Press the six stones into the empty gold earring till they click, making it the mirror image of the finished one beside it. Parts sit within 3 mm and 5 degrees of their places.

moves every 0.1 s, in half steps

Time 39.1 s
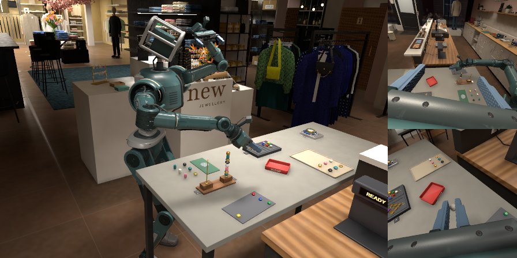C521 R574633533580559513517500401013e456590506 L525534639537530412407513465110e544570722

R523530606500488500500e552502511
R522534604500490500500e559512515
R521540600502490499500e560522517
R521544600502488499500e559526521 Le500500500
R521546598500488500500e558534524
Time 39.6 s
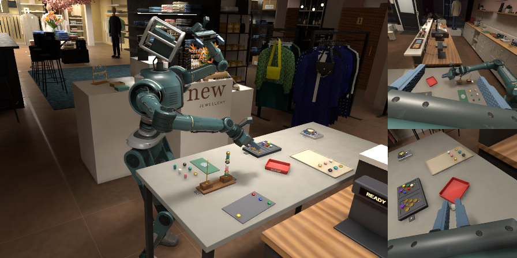C521 R579642558579558521525500403013e471593510 L525534639537530412407513465110e544571722

R520544596500490500500e560540529
R518546597501492497500e559544534
R519544599501490497500
R520546596501490497500
R522542596501492497500
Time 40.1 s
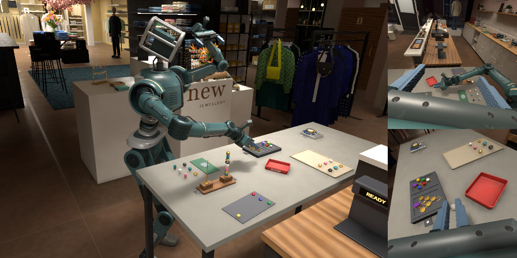C521 R585655586577557529535500406013e487605519 L525534639537530412407513465110e544571722

R522540590499494498500e552542551
R523534579499494498500e547532550
R520528563e537526543
R514520546502498499500
R507510523
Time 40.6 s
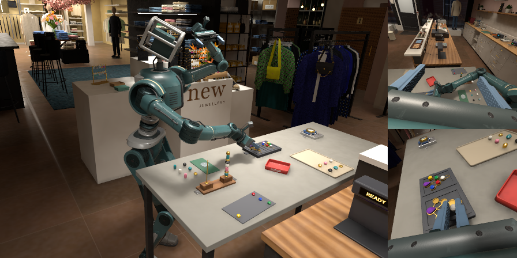C521 R590662603577556531538500407013e498614531 L525534639537530412407513465110e544570722

R502504506
hold
hold
R510500505
R519502509
R522504510
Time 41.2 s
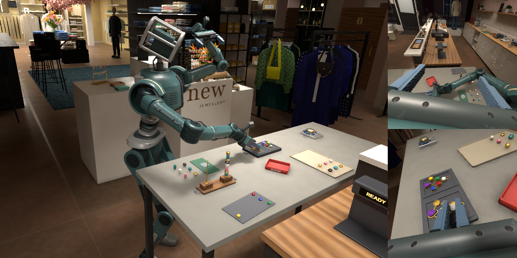C521 R591663604577556532538500407013e499614533 L525534639537530412407513465110e544571722

R517508507500498500493
R510508505500498500493
R504510501500500500494
R500510500
R500510500
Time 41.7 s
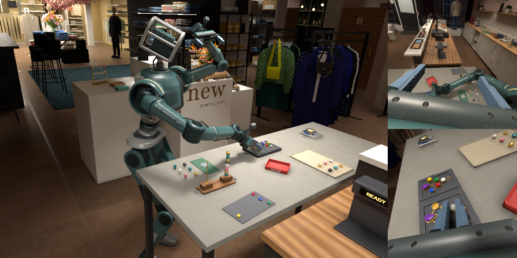C521 R595665605577556532538500408013e501615536 L525534639537530412407513465110e544571722

R500512500498500501500
R499514498499500503500
R497522497497500505500
R496530495498502507500
R496536493496502508500
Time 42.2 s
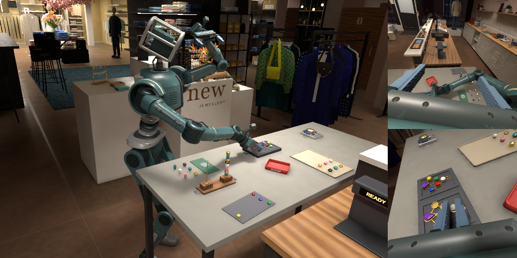C521 R595666605577556532539500408013e501616536 L524534639537530412407513465110e544570722

R496542493497502509500
R496544493e506498506
Re506498506
hold
hold
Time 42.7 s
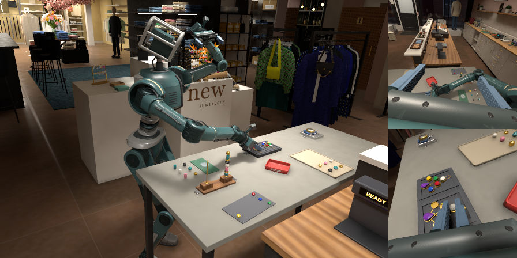C521 R595666605577555532539500408013e501615536 L524534639538530412407513465110e544571722

R497522497497502505500
R500506500501500502510
R500502500501500502505
hold
R500500500
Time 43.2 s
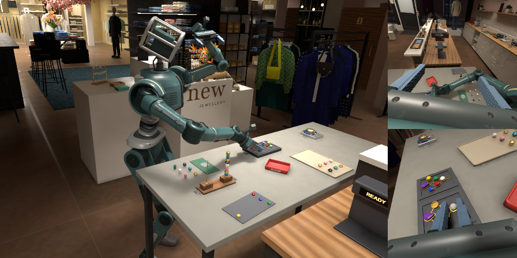C521 R595666605577555532538500408018e501616536 L525534639537530412407513465110e544571722

hold
hold
R500486500
R500474500
R499480498
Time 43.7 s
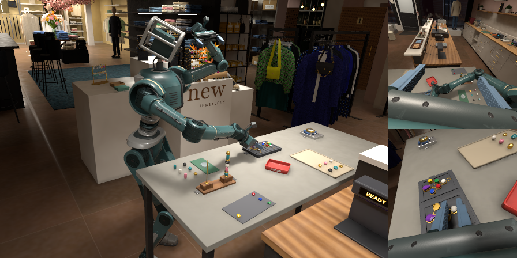C521 R595663605577556532538500408018e501614535 L525534639537530412407513465110e544570722

R497494499500500500482
R498502501
hold
R500504500
R500506500
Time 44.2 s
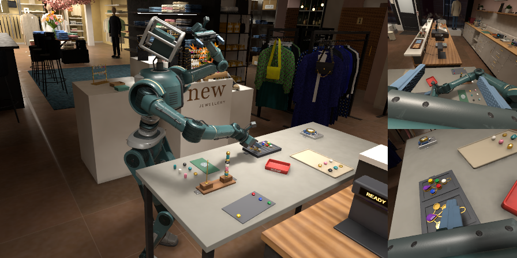C521 R594663605577556532538500408000e501614535 L525534639537530412407513465110e544570722

R500506500
R500506500
R499508498
R497512499499500503500
R497520497
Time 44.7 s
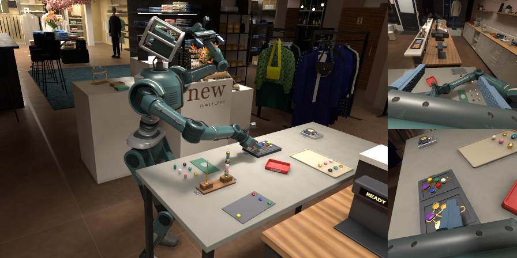C521 R594664605577556532538500408000e501615535 L524534639537530412407513465110e544570722

R497528497497500505500
R496534495498502507500
R496542495497502509500
R494548494497502511500
R494550494e507500508
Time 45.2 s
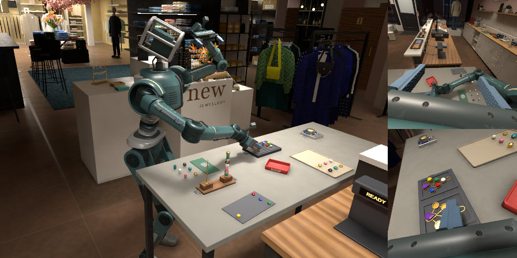C521 R594665605577556532538500408000e501615536 L524534639538530412407513465110e544571722

Re506500506
R496552493495502512500
hold
hold
R496540495497500509500
R497526497498500507500
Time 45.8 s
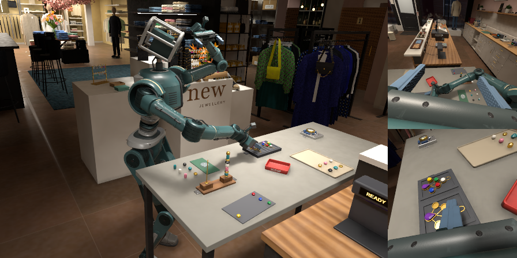C521 R594665605577556532539499408000e501614535 L524534639538530412407513465110e544571722

R499514498499502503500
R500504500500502500500
R501502502
hold
hold
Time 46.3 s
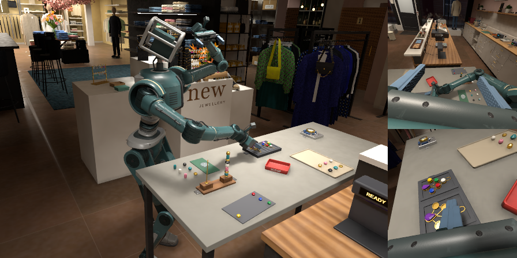C521 R594665605577555532538500408000e501615535 L525534639537530412407513465110e544571722

hold
R500490500
R499476496
R496464482
R490464461500500500524
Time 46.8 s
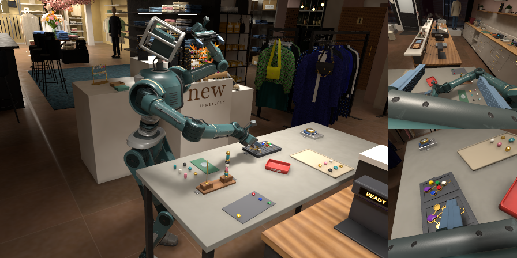C521 R594660604577556531538500408000e500612534 L525534639537530412407513465110e544571722

R486464435501500502500e469456453
R481466414501502502500e460450447
R479462402499504503500
R476464398
R476462396501502502500
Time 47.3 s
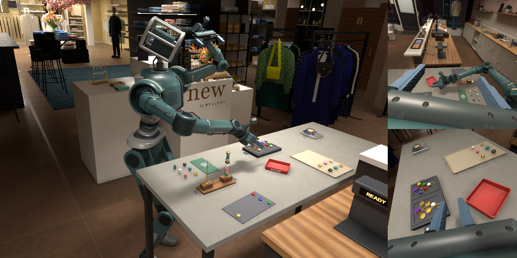C521 R589651582577557530536500407024e489600520 L525534639537530412407513465110e544571722

R476466396501502502500e443446457
R478464398500504500500e444444467
R478464396498504501500
R478466396498504501500
R479464393500504500500
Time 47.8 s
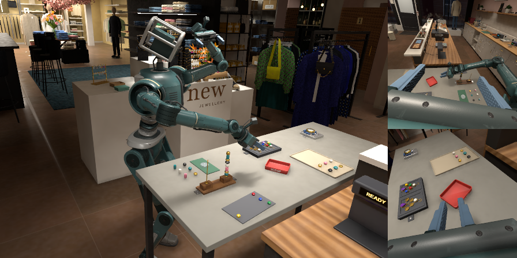C521 R583641554577558527534499406024e474587511 L525534639537530412407513465110e544570722

R477466394500504500500
R474468397500504500500
R473472395500504500500
R473476395500504500500
R474488397
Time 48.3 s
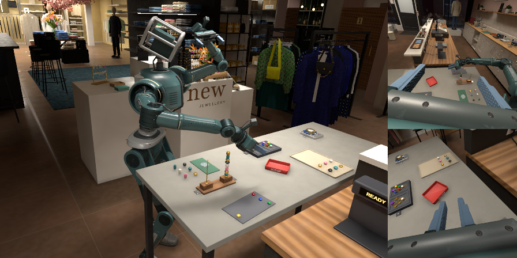C521 R577634530578557525531500405024e459589507 L525534639537530412407513465110e544571722

R475506401499502498500
R477542415499502498500
R482574430499504498500
R486592442
R487596445499502498500
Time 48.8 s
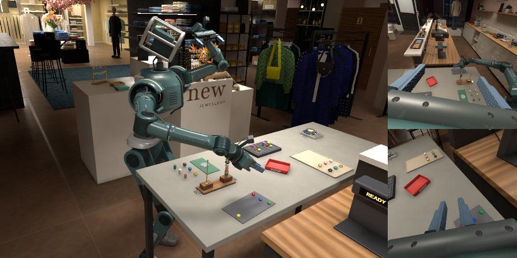C521 R571643507579556524529500404024e454597506 L525534639537530412407513465110e544570722

R489592451
R492586456497502499500
R500568466
R504552480
R506526492
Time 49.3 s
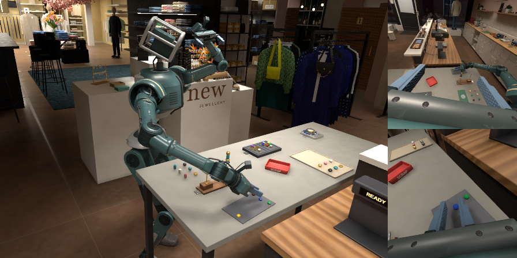C521 R569665496580555523528500404024e459609508 L525534639537530412407513465110e544570722

hold
R500500500
hold
R502502499
R507506502
R514512504
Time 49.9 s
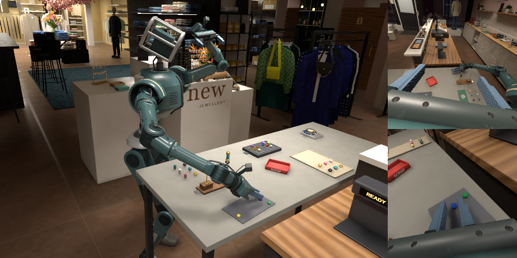C521 R570667496580556523528500404024e460610509 L525534639537530412407513465110e544570722

R514516504
R511516501
R504510501
R500506500
hold
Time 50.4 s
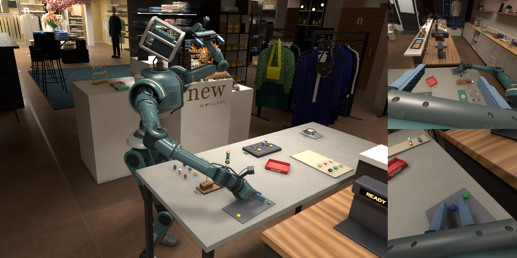C521 R572670497580556523528500404024e463612510 L525534639537530412407513465110e544570722

R500502500
R501500502500500500487
hold
R500500500
Re504494499
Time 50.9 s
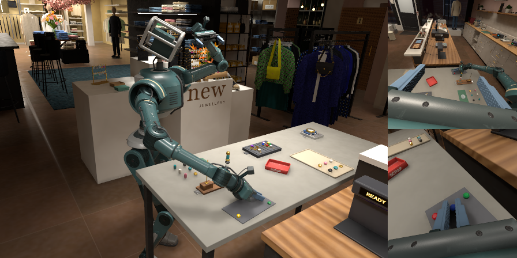C521 R572670497580556523528500404013e463612510 L525534639537530412407513465110e544570722

hold
hold
hold
R500488500
R500474500
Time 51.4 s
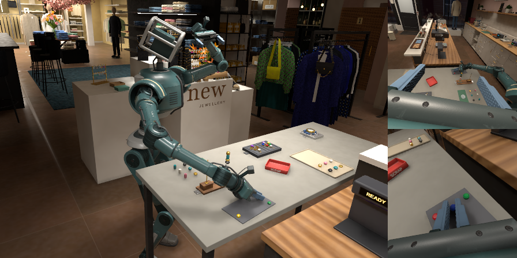C521 R572669497580555523528500404013e463611510 L525534639537530412407513465110e544571722

R501456504
R502444512
R504426526500498500500
R506412544501496502500
R508406558501494502500
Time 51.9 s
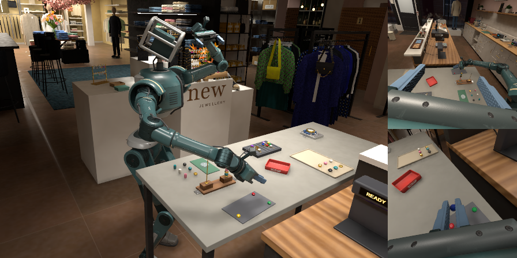C521 R573651503579556524529500404013e459601507 L525534639537530412407513465110e544571722

R511408568501494502500
R512412572501494502500
R512420578501494502500e503454501 Le500500500
R512456593501492502500e516464503
R517496608501490502500
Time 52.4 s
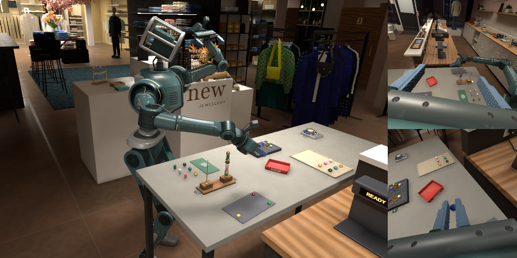C521 R576633524577558528535500406013e459590507 L525534639537530412407513465110e544570722

R519524614501490502500
R518532612501490502500
R517532612500490500500
R516534610502490499500e560478523
R516536610502490499500e563474528
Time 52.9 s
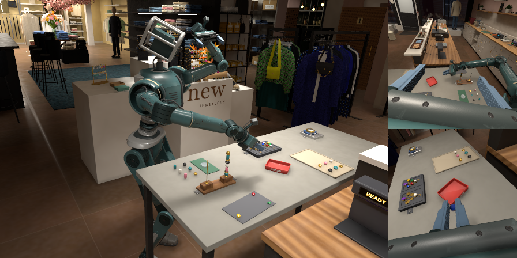C521 R581641554574558535543500410013e471586510 L525534639537530412407513465110e544571722

R516538610500490500500e564492530
R512538612500490500500e559528528
R511540610502490499500e555550527
R513540607502490499500
R515540607502492499500
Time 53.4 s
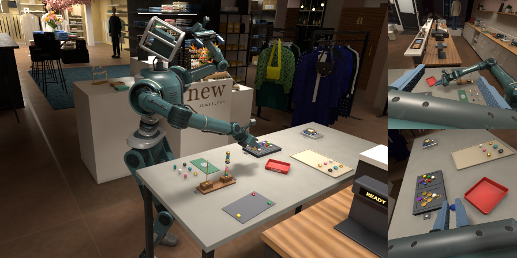C521 R585652583570558542551500414013e486592518 L525534639537530412407513465110e544570722

R515540607501492497500
R514538605501492497500e549564548
R515536602501494497500e548550552
R519532593501494497500e545546555
R515526573e533538546
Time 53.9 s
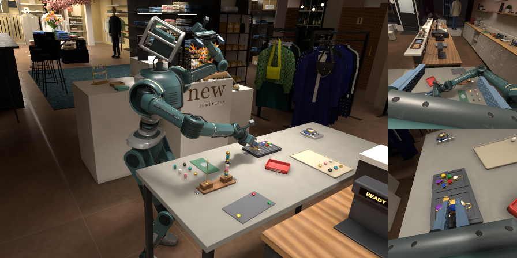C521 R589661609569556547556500417013e499608531 L525534639537530412407513465110e544570722

R511518549
R504508526
hold
R500500500
R500500500500498500500
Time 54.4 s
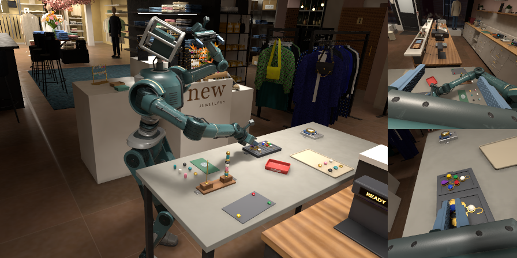C521 R590663614569555547556500417013e502611535 L525534639537530412407513465110e544571722

hold
R500500500
R503500501
R511502507
R519504513
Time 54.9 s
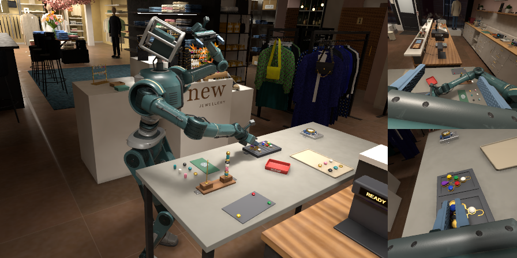C521 R591663614568556547557500418013e503611536 L525534639537530412407513465110e544571722

R519506515
R516508512499500498493
R510510505500500500493
R505510503500500500494
R501508502
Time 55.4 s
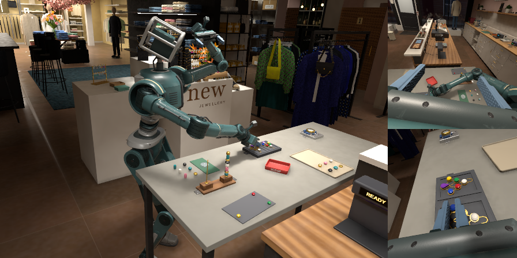C521 R594665617568555547557500418012e505612540 L525534639537530412407513465110e544571722

R498508501
R499510498
R499512496499502503500
R499512496
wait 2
R499506498498500501500
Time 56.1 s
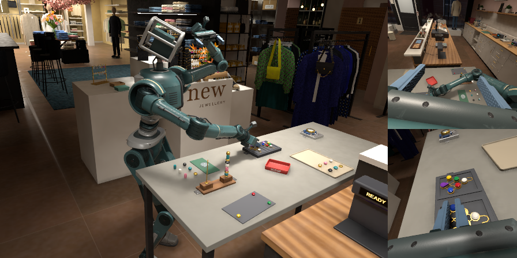C521 R594666617569555547556500417012e505613540 L524534639537530412407513465110e544571722

R500502500500500500510
R500502500500500500505
hold
hold
hold
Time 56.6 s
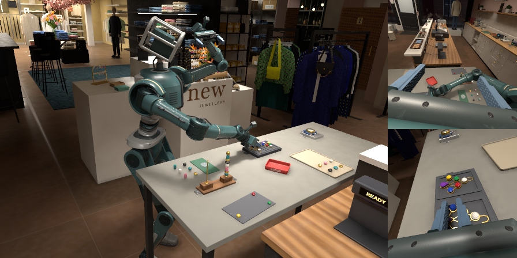C521 R594666617569555547556500417017e505614540 L525534639537530412407513465110e544571722

hold
R500488500
R500478500
R499482498
R497494499500500500483
R497502499
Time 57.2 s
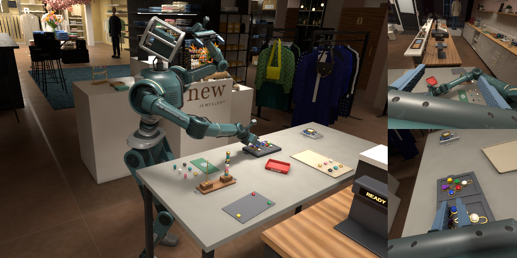C521 R594663617569555547556500417013e505612539 L525534639537530412407513465110e544571722

hold
R500504500
R500504500
R500506500
R500506500
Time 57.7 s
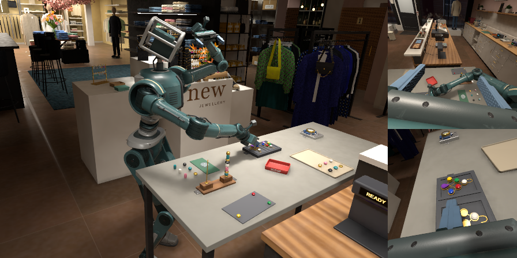C521 R594664617569555547556500417000e505613539 L525534639537530412407513465110e544571722

R500508500
R499514498499500503500
R499520496497500505500
R499528496496500508500e506492506
R496536495496502508500e507496508
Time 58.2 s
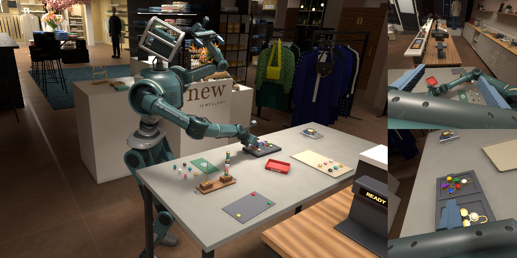C521 R594664617569555547557500418000e505612540 L524534639537530412407513465110e544571722

R496540495494502508500e505502509
R494546494495502510500e505506509
R494552494
R493552492495502510500
hold
